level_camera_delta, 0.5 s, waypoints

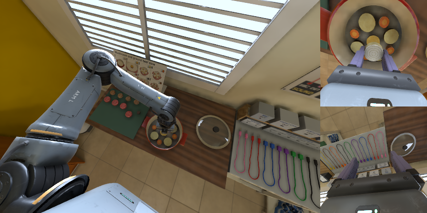R 552 361 -75, 0 100 0, -88 0 48, 94. L 28 669 166, 0 100 0, 99 0 -15, 50. Base. Head 29 64. Camera 1557, 0 90 44, 100 0 0

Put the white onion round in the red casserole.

L500560500500500500494 B500500500
